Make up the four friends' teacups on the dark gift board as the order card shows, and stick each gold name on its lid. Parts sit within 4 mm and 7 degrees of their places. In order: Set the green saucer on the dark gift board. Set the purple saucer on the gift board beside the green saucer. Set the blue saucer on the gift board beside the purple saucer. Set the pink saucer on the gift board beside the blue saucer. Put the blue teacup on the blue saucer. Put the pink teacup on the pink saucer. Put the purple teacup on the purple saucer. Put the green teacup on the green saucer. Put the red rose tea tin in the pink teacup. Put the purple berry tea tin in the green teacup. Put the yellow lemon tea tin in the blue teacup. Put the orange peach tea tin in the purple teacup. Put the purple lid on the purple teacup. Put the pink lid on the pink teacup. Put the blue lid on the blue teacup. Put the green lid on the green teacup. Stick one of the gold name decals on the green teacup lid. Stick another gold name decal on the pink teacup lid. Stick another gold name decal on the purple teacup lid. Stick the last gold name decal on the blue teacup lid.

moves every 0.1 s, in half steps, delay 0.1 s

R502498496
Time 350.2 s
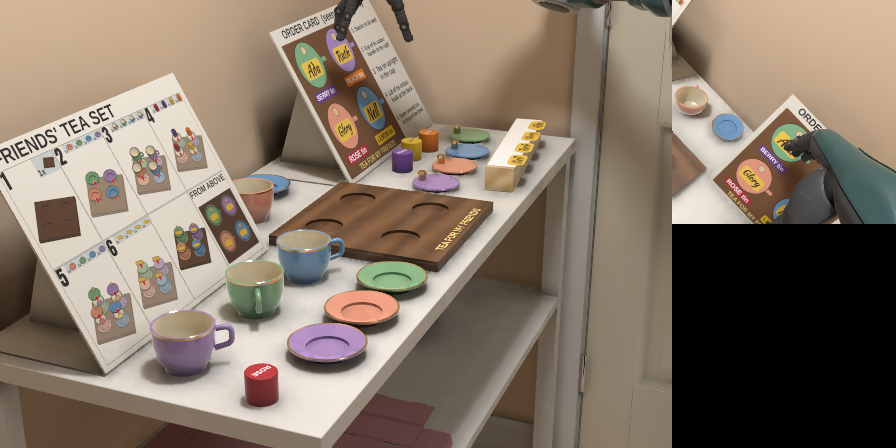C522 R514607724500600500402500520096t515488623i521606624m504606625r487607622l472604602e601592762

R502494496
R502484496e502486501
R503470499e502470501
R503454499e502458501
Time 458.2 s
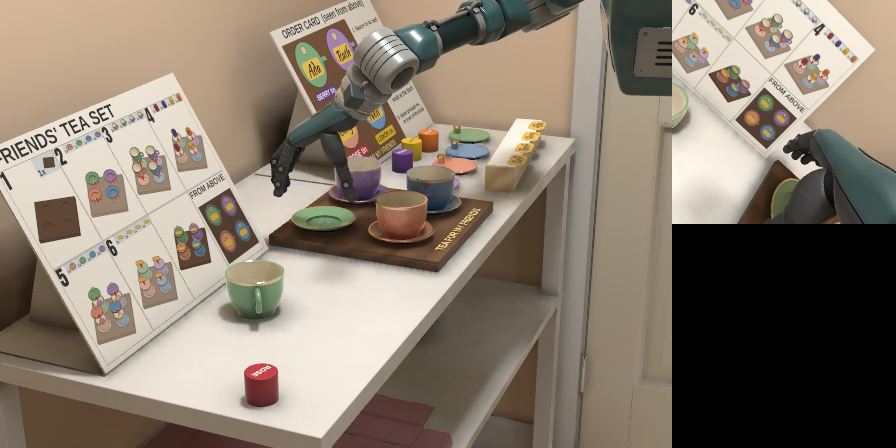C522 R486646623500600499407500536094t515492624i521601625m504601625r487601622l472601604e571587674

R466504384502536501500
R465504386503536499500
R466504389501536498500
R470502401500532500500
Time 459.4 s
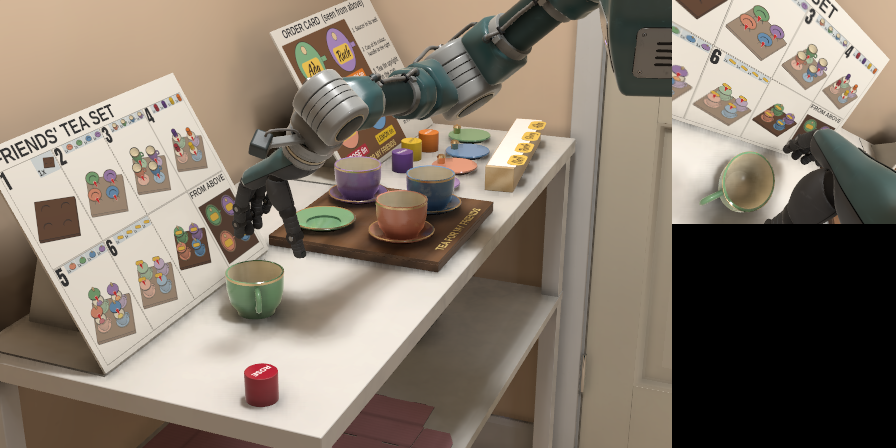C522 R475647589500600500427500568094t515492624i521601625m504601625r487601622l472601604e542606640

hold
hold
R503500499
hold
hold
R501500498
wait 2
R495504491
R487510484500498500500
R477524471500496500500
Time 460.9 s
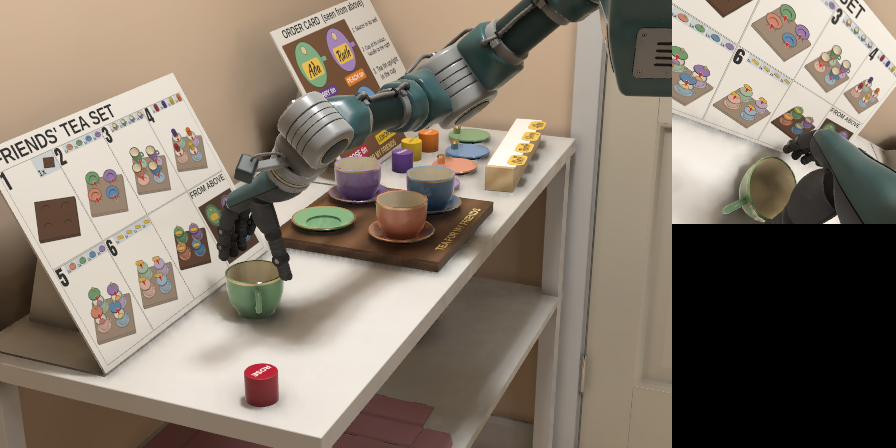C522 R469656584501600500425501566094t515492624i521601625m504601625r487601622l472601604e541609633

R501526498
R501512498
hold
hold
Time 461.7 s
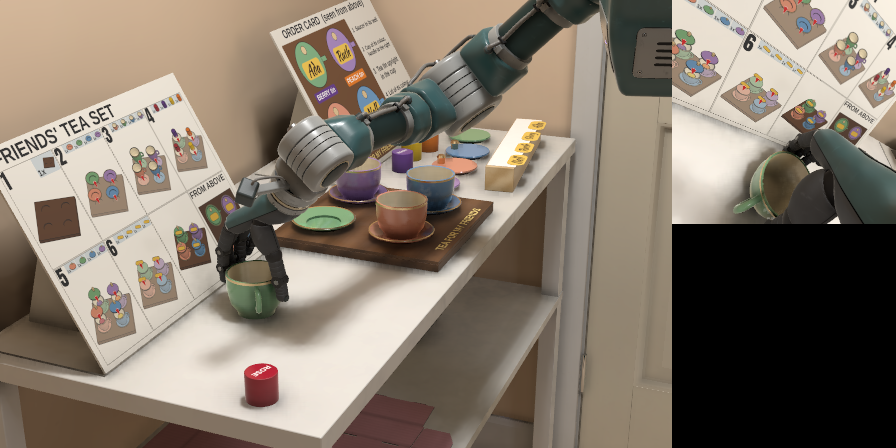C522 R469660584500600499424500565078t515500625i521592625m504594625r487594622l472599605e542610633

Rt500509500i500494500m500495500r500496500l500494503
Rt500501500i500501500m500495500r500496500l500492503
Rt500503500i500498500m500499500r500494500l500490502
Rt500508500i499495500
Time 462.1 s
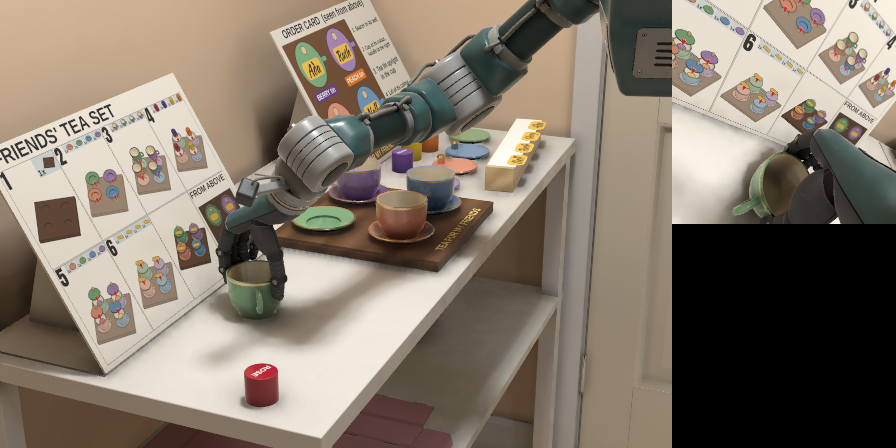C522 R469660584500600499424500565069t515504624i521588625m504588626r487586622l472589609e542610633

Rt500510500i499494500
Rm501497499r500498500l500499500
Ri500494500l500499500
hold
Rt500509500m500497500
hold
R503494499
R504484502502498501500
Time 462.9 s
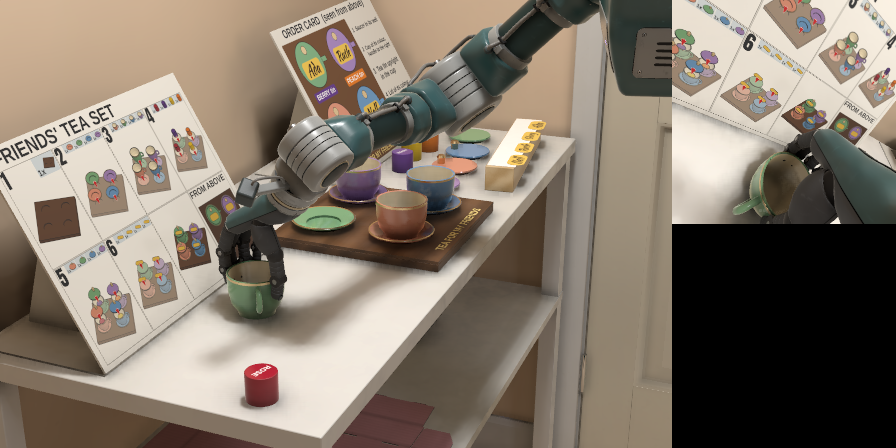C522 R469660584500600499424500565067t515505624i521587625m504588625r487582622l472584609e542610633

R505474509502490501500e496484524
R507470516500478500500
R511472526500468500500
R513480531500462500500
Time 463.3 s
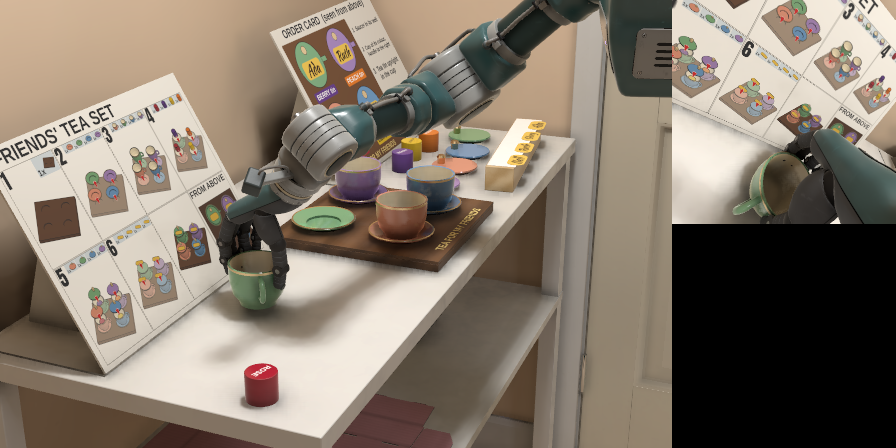C522 R470655587500600500416500555067t515505624i521587625m504588625r487582622l472584609e543606640

R514488534500460500500
R513492536500460500500
R513494536500460500500
R513494536500458500500
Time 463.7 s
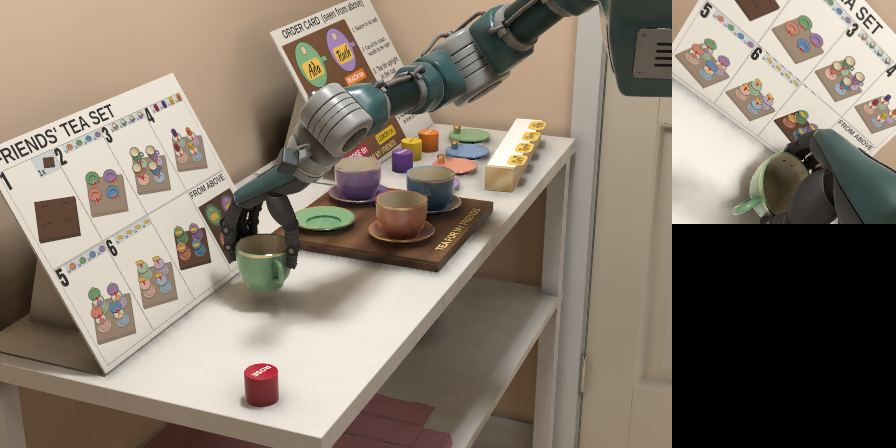C522 R473653594500600500406500533067t515505624i521587625m504588625r487582622l472584609e549601653

R514494534500458500500e532460559
R513492536500460500500
R513492536500460500500
R513494536500460500500
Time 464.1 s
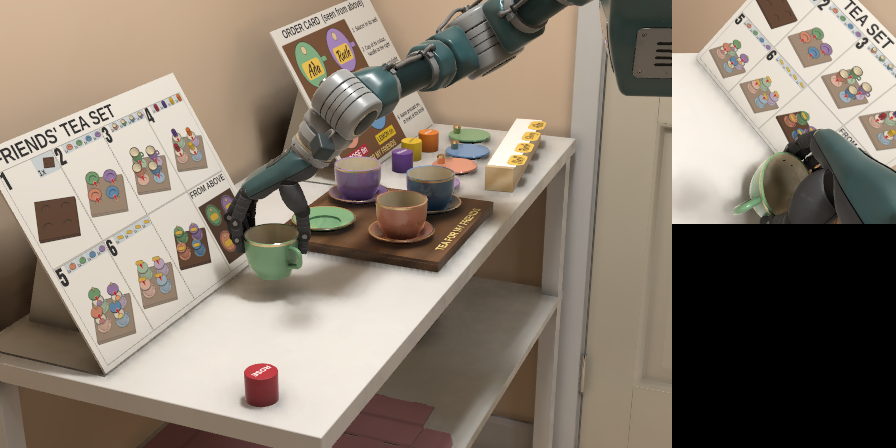C522 R475652601500600500400500505067t515505624i521587625m504588625r487582622l472584609e556593664

R514494534500458500500
R514494534498458499500
R513494536498460499500
R515494537500460500500
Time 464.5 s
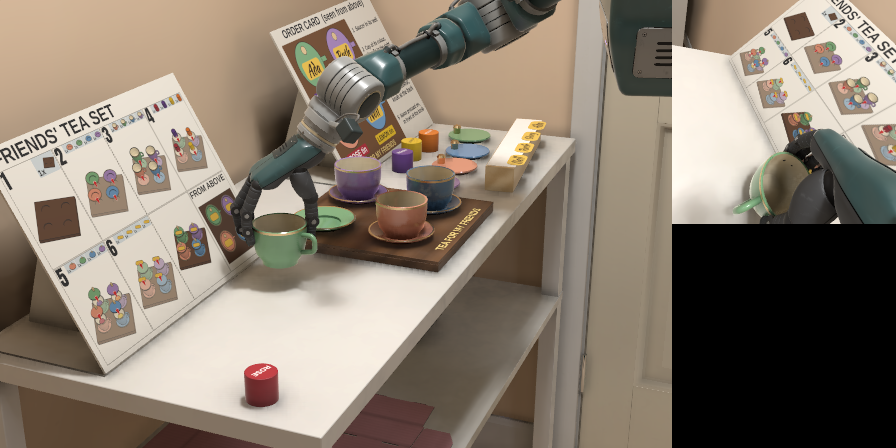C522 R478652608500600500403500476067t515505624i521587625m504588625r487582622l472584609e562585672

R514494534500458500500
R516494535501458498500
R513494536501460498500
R513494536500460500500
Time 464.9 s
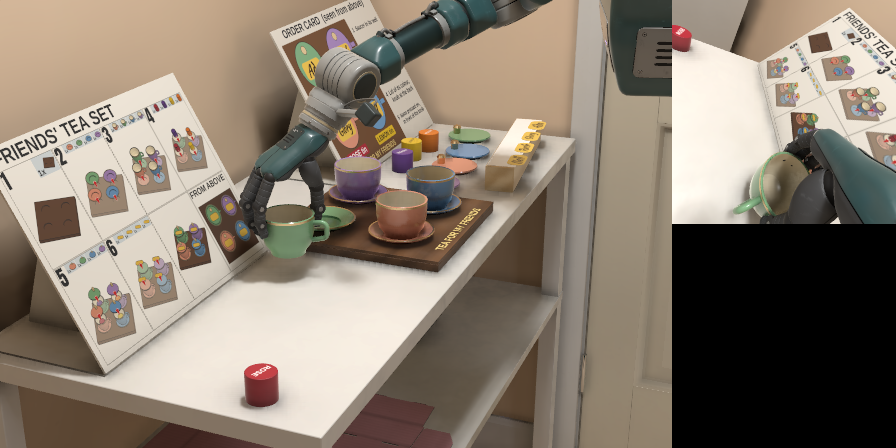C522 R480651616500600500414500450067t515505624i521587625m504588625r487582622l472584609e565577676

R514496534500458500500
R516494535500458500500
R516494535500458500500
R514492534500458500500
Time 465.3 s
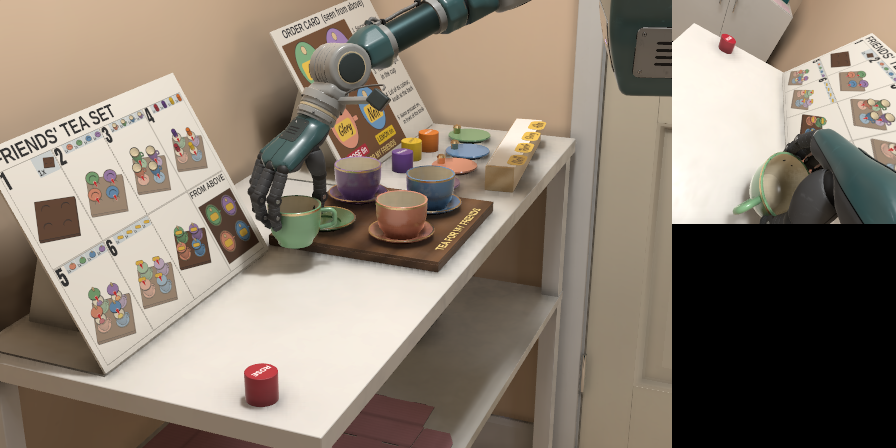C522 R483650624500600500431500428067t515505624i521587625m504588625r487582622l472584609e567574678

R515494532500458500500
R515496532500458500500
R517496533500458500500e493502497
R514496534500458500500e489502495
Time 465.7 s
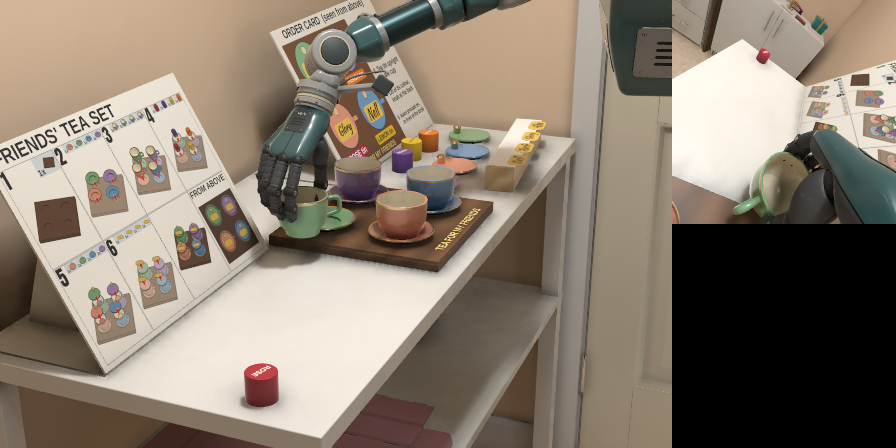C522 R486650631500600500454500411067t515506624i521587625m504588625r487582622l472584609e567574678

R514494534500458500500e487502495
R514496534500458500500e483504493
R514496534500458500500e482502492
R513496536500458500500
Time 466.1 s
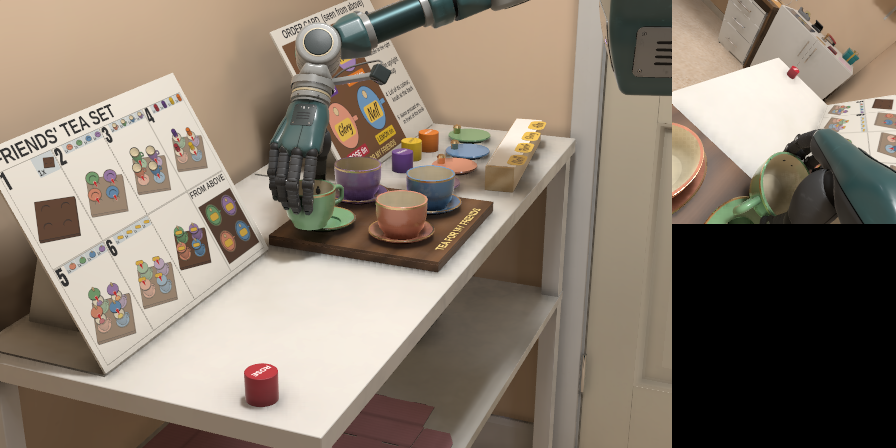C522 R488649638500600500482500402067t515505624i521587625m504588625r487582622l472584609e564574677

R513496536500460500500
R514494534500460500500
R517496533503460499500
R514496530503464499500
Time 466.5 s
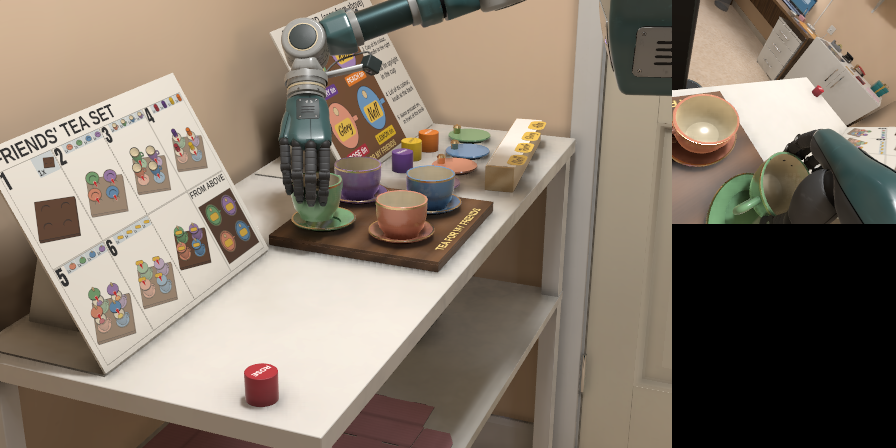C522 R490649646500600499510499401067t515505624i521587625m504588625r487582622l472584609e561575676

R510496524501470498500
R507496516500480500500
R505498509500488500500
hold
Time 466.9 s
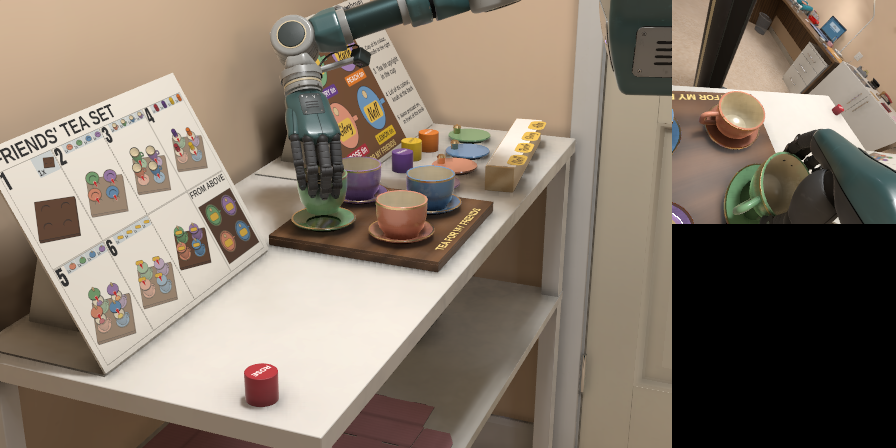C522 R492648651500600499528500404067t515506624i521587625m504588625r487582622l472584609e558575674

hold
hold
R502506501
R501514503
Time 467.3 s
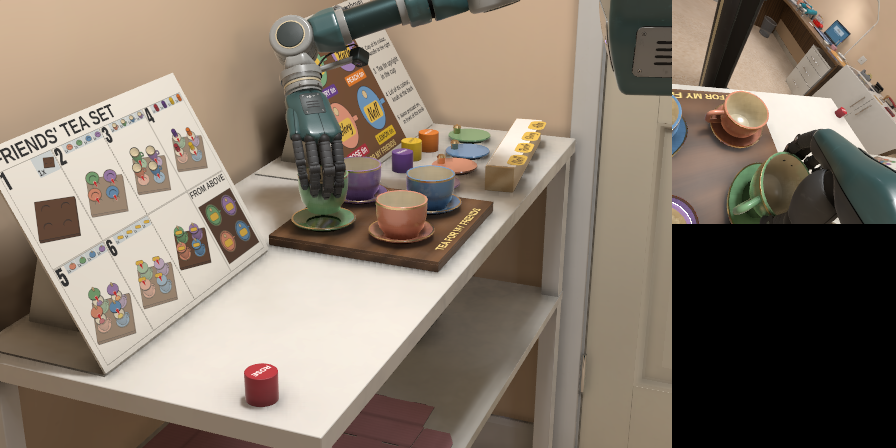C522 R492649651500600500530500404067t515506624i521587625m504588625r487582622l472584609e558575674

R501522503
R502522501
R503520499
R501518498t501507500i500496500m500498500
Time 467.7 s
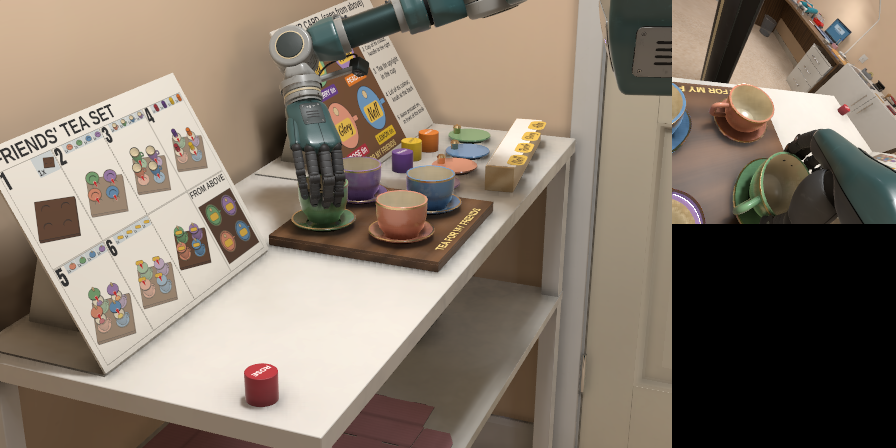C522 R492654652500600500529500404067t515505624i521587625m504588625r487582622l472584609e557577673

Rt500502500i500499500m500499500
Rt500499500i500501500m500501500r500501500
R503496499t500499500i500501500r500502500l500502500
R503496499t500498500i500502500m500502500r500503500l500503500
R503494497t500498500i500502500m500503500r500503500l500503500
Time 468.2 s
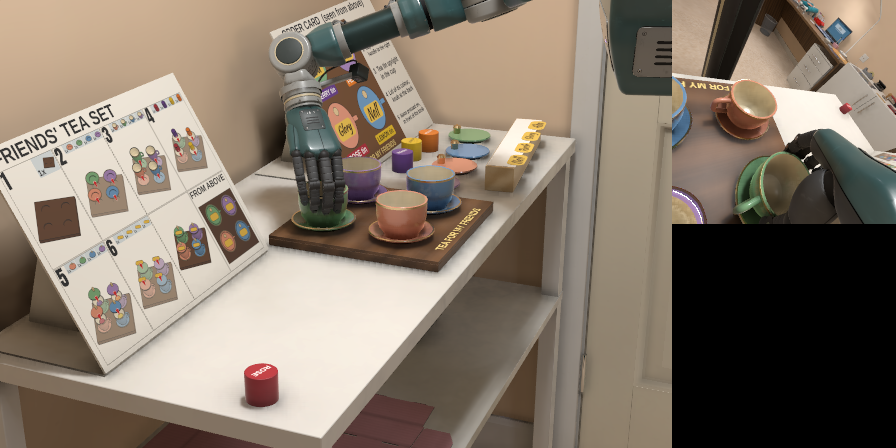C522 R492655652500600500529500404071t515504624i522589625m504590625r487584622l472586609e557578673

Rt500494500i500506500m500506500r500507500l501504500
Rt500491500i500510500m500509500r500514500l500511497
R501498498r500513500
Ri499504500l500507497
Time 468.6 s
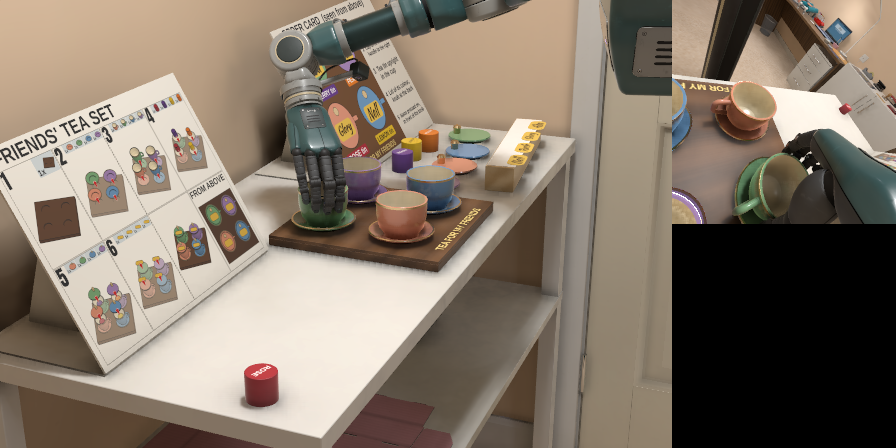C522 R492654652500600500529500404089t515495624i522599625m504599625r487597622l473595607e557578673

Ri499500500
hold
R503492497
R503482497
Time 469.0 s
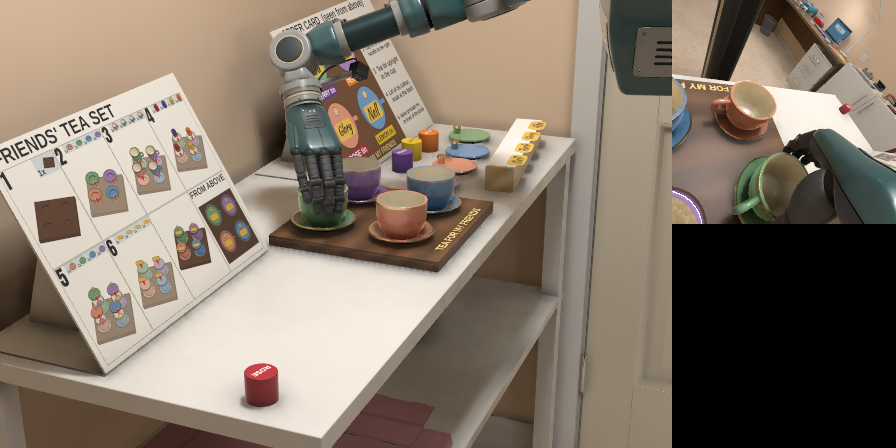C522 R492654652500600500529500404090t515494624i521599625m504600625r487600622l473599605e557578673

R501464498e503482508
R501446498e504472512
R501442498
R503454499
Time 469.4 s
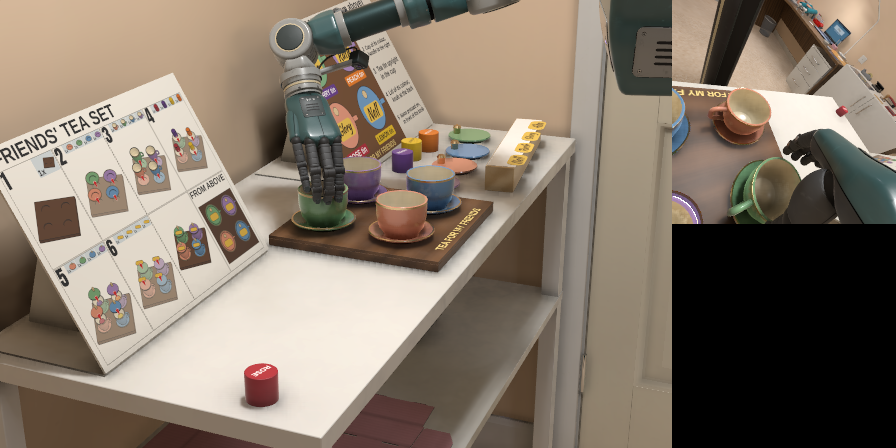C522 R492646652500600500529500404090t515494624i521599625m504600625r487600622l473599605e558573675

R502472496
hold
hold
hold
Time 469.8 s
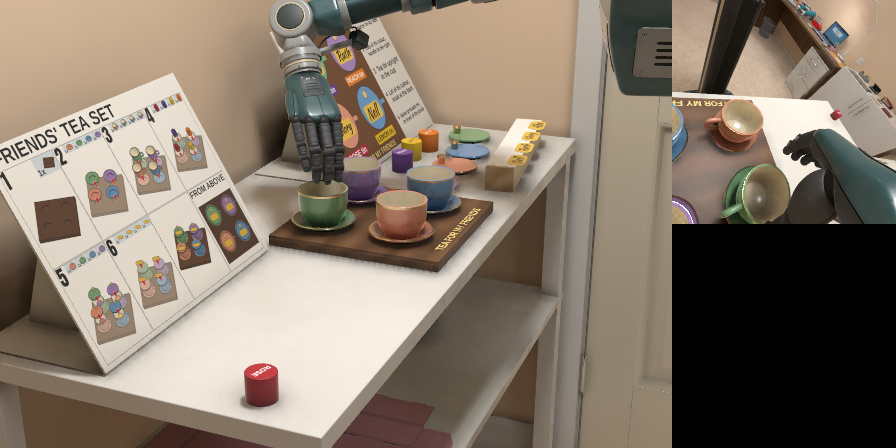C522 R492642652500600500529500404090t515494624i521599625m504600625r487600622l473599605e559572676

hold
Ri500501500m500494500r500498500
Rt500498500i498503500m500472493r500481498l500493503
Rt500495499i496505499m501451472r501455484l503466503
Rt500495499i495504499m502455457r502447459l507443483
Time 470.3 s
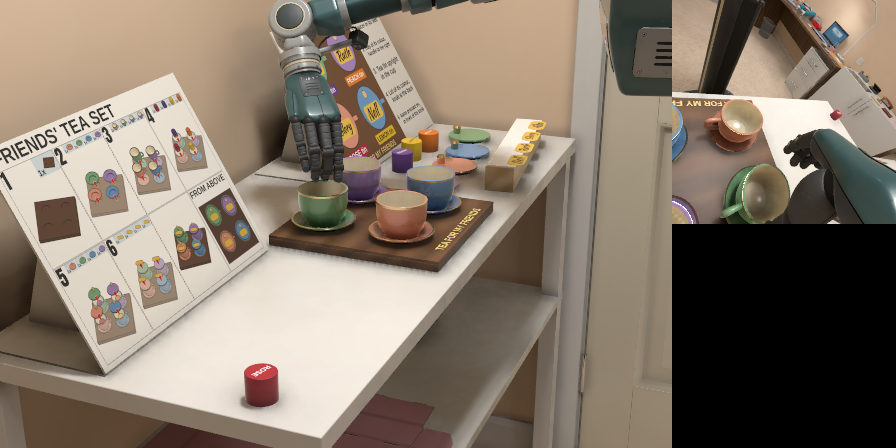C522 R492642652500600500529500404079t515492624i519603625m506568616r487576618l473586609e559572676

Rt500496499i498503499m499475462r503464449l506451456
Rm501492477r502487463l503478454
Ri498501500l500498473
Rm501500496l500501494
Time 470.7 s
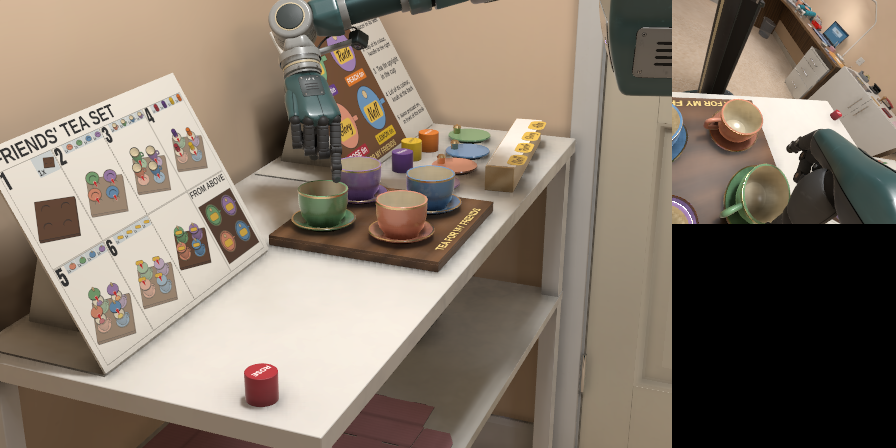C522 R492642652500600500529500404072t515488623i516605624m506544576r490540567l479539561e559572676

Rt500502501i499498501r500500499l500500497
R502498490502504501500t500508501i500493501
R500500478502508501500t500512501i500488501
R498502458500516500500t500513501i500488501
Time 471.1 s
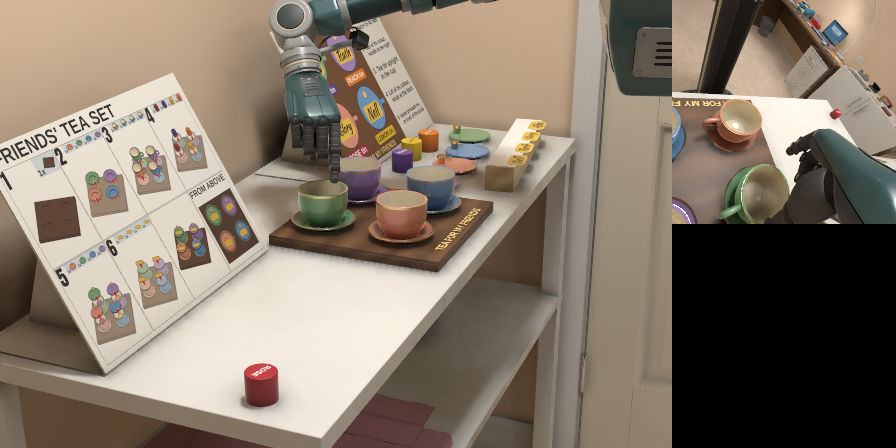C522 R492642650500600500527500404061t515494624i515597625m506544575r490540566l478539560e559572676

R493504439500524500500i500488500
R491504418500532500500i500488500
R490506405500538500500t500503498i500496500
R488508398499542502500t500508499i500496500e503506499
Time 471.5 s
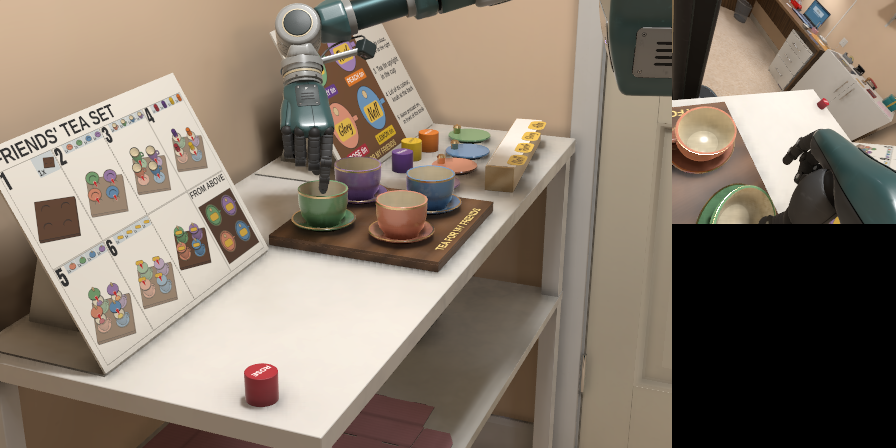C522 R490643636501600500507500400044t515504625i515583626m506544574r490540566l478539559e561574676

R488508398499542502500t499500500i500497500e499506497
R488506398499542502500t500504500i500491499m500500498r500500498l501501499e492506494
R489508396500542500500t500504500i500499500m500500499r500500499l501500500
R487506395500542500500t500504500m500500501
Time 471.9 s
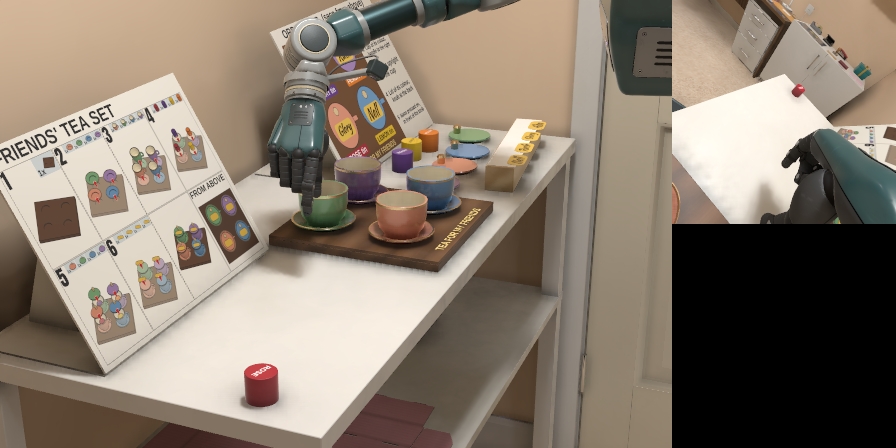C522 R487645616500600500478500402036t515509624i515577625m506544573r490540565l479539559e559575675

R487508395500542500500t500499500i500503500m500500501r500500501l500500501
R487506395499542502500t500502500
R489508396499544502500
R489506396499544502500
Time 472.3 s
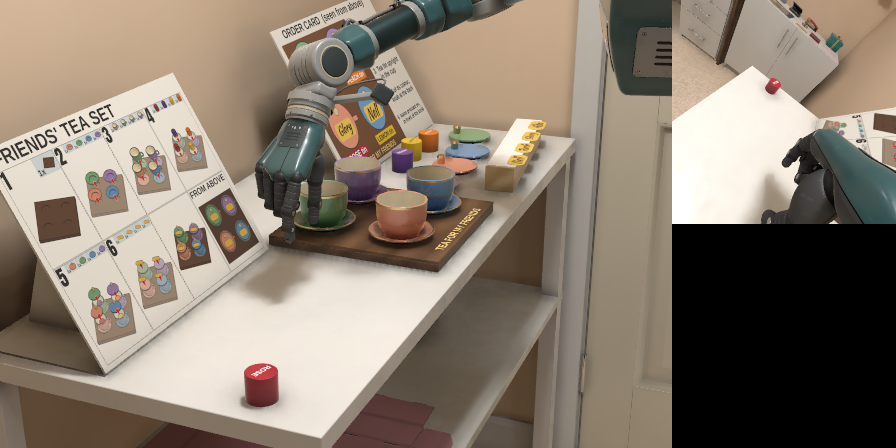C522 R484646595500600500451500413035t515512624i515580625m506544574r490540566l479539560e553578670

R488508398500544500500
R488508398500544500500
R488508398502544501500
R486506397501544503500e457556426
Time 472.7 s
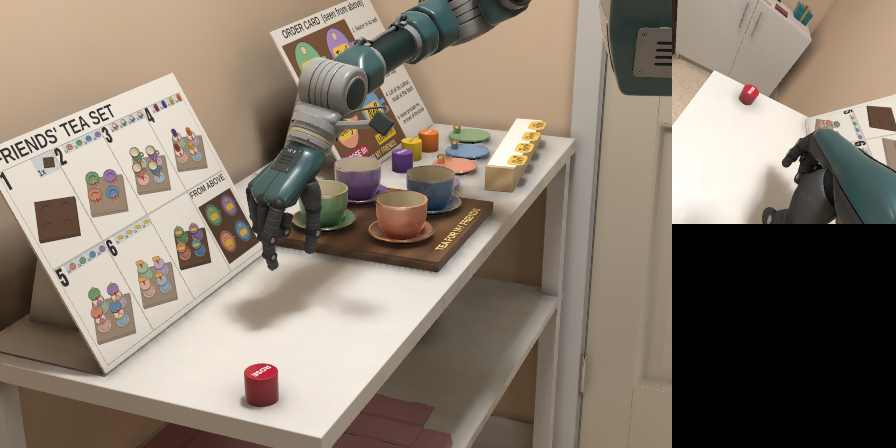C522 R482648575501600500428501431034t515512624i515580625m506544574r490540566l479539560e544587660

R486506397501542503500
R486508397499542502500
R488508398500544500500
R488508398500544500500
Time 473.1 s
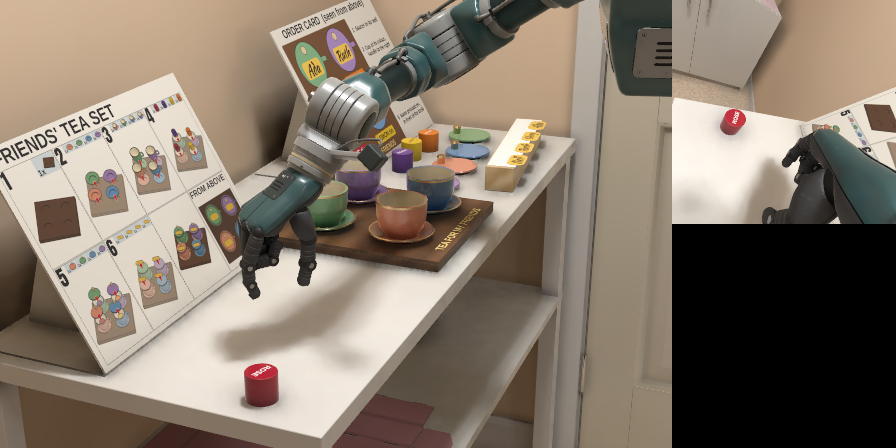C522 R479650554501600500411500455034t515513624i515580625m506544574r490540566l479539560e536599641

R487506400502542501500e469536387
R491508412502536501500e476526397
R494506426501530503500e482518413
R497504449499520502500
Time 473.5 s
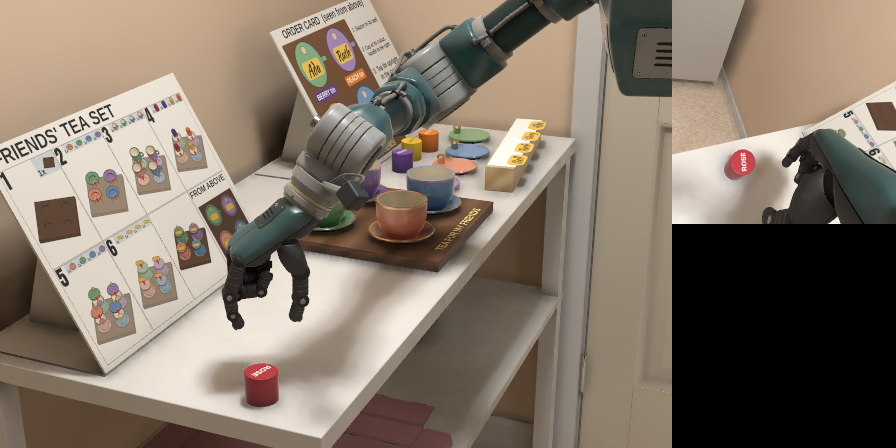C522 R477651536500600500402500479034t515513624i515580625m506544574r490540566l479539560e531605620

R499502467500512500500
R499500487500506500500
hold
hold
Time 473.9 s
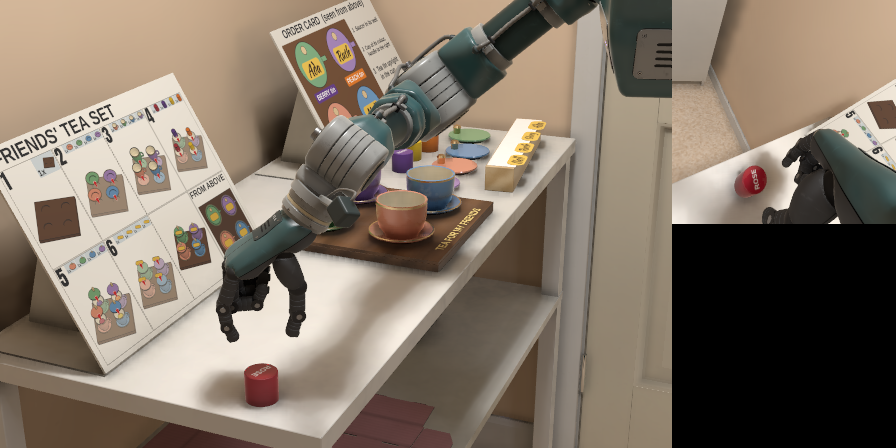C522 R476651532500600500401500485034t515513624i515580625m506544574r490540566l479539560e530606615

hold
hold
R501508487
R502518479
R501534470
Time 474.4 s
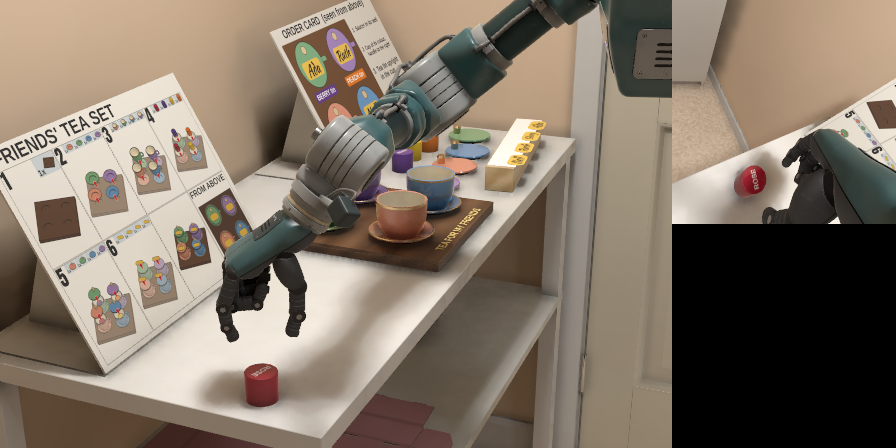C522 R476652531500600500401500485034t515513624i515580625m506544574r490540566l479539560e531606613

R501542470
R502540479
R504526491
R503512499
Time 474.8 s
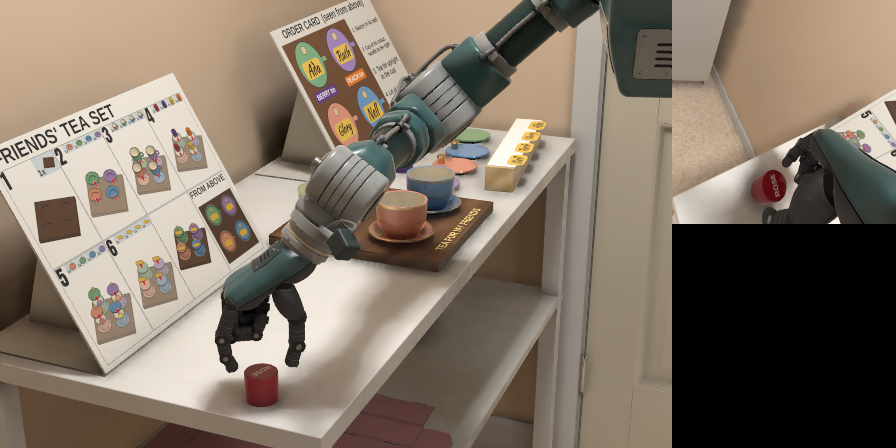C522 R476660527500600500401500485034t515513624i515580625m506544574r490540566l479539560e532609609

hold
hold
Rt500503500i500497500
Rt500508500i500492500
Rt500512500i500488500
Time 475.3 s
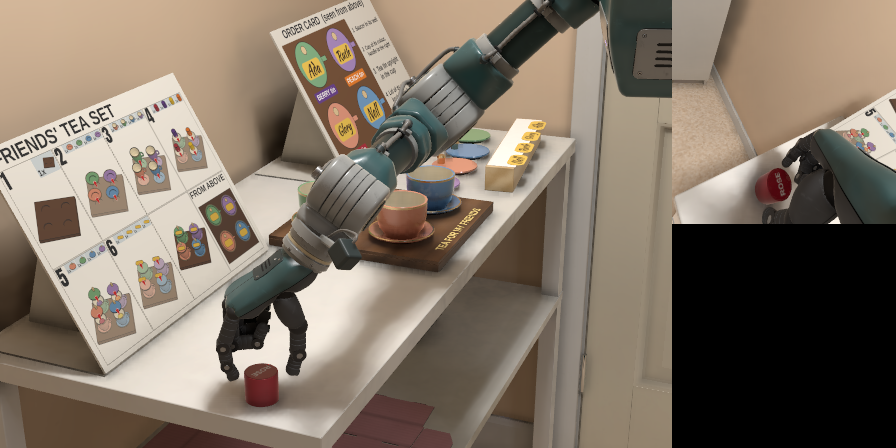C522 R476661527500600500401500485032t515514624i515579625m506544574r490540566l479539560e532609609

Rt500511500i500489500
Ri500496500
Rt500502499m500500499r500500499l500500499
Ri500497499m500500497r500500497l500500497
Rt500506499i500492499
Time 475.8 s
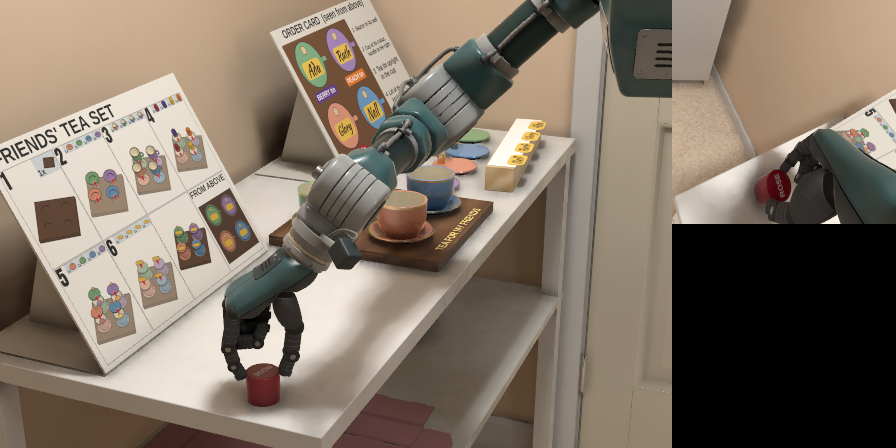C522 R476661527500600500401500485021t515521625i515572626m506544574r490540566l479539559e532609609

Rm500500497r500500497l501500497
Rm500500497r500500497l501501498
hold
Ri501494499m500500497r500501498l500501499
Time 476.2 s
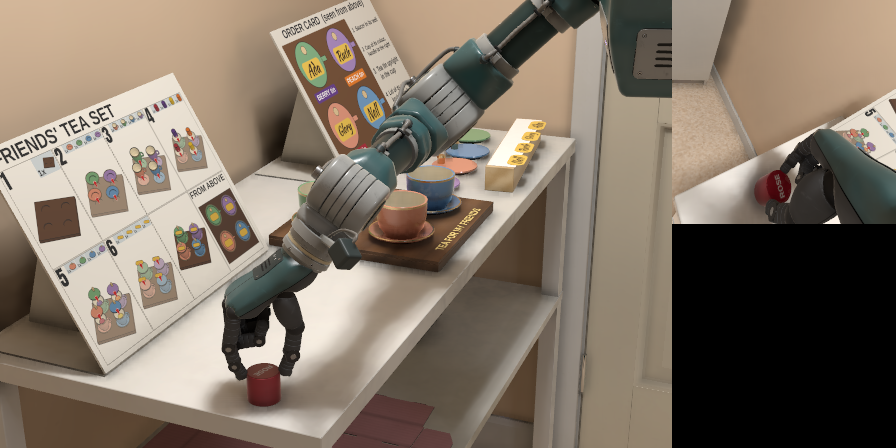C522 R476661527500600500401500485021t515521625i514570626m507544569r490540562l479540556e532609609

R502494501
R503482503
R511468522500502500500
R522462552e503490555
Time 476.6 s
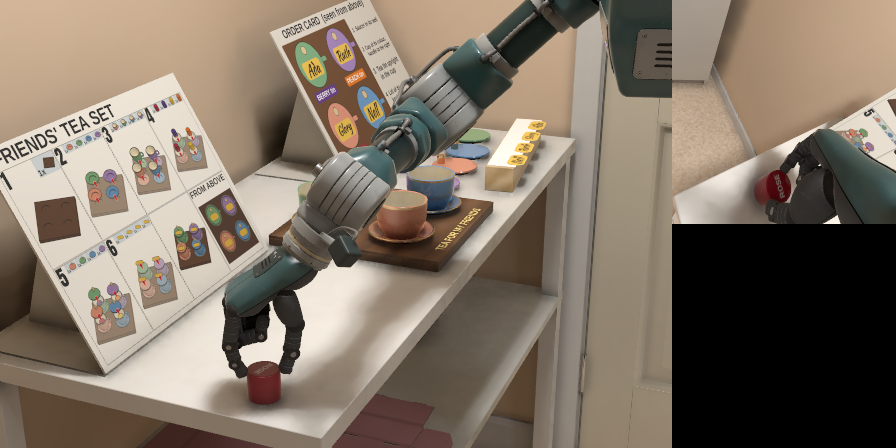C522 R476659527500600500401500485021t515521625i515570626m507544567r490541560l479540555e532609611

R533466583500504500500e513492583
R540472601500506500500e526492599
R546478610500506500500e537494604
R545480612500506500500e543488605
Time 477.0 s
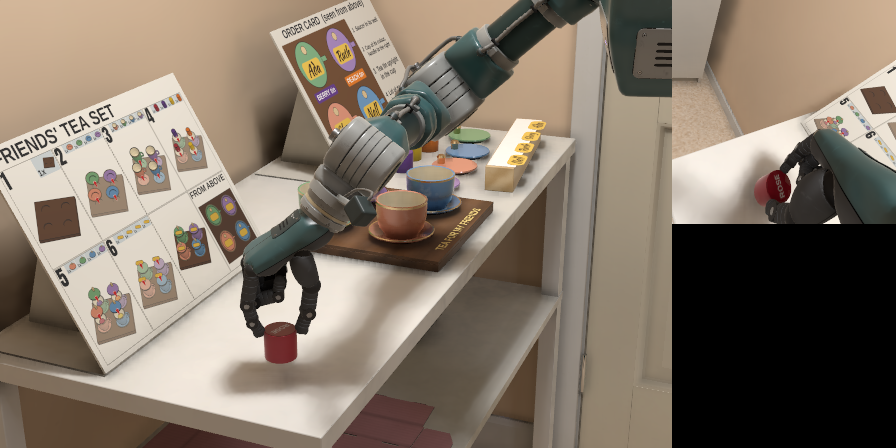C522 R483652544500600499401500488021t515521625i515570626m507544567r490541560l479540555e537607629

R546482610503506499500e549484602
R546482610503506499500e554478600
R546482610501506498500e561470599
R546480610500506500500e565462598
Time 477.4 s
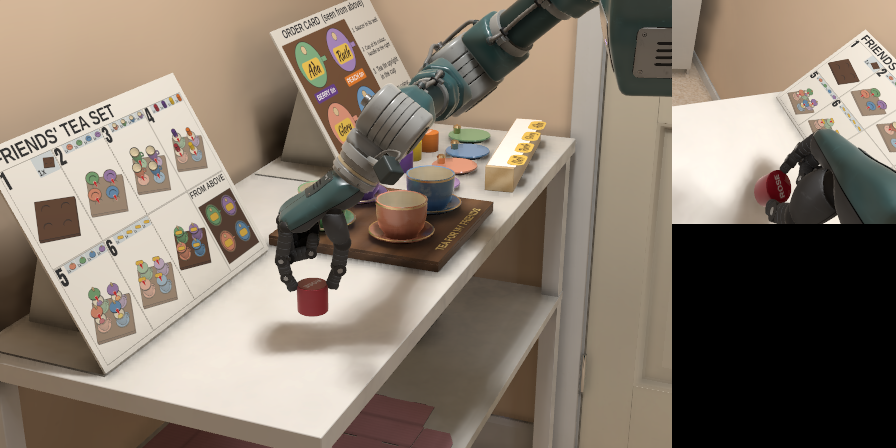C522 R492649567500600500400500492021t515521625i515570626m507544567r490541560l479540555e548603650

R546480610500506500500e571454594
R546482610502506501500e577448590
R544480609501508498500e582440584
R544480609501506498500e588430580
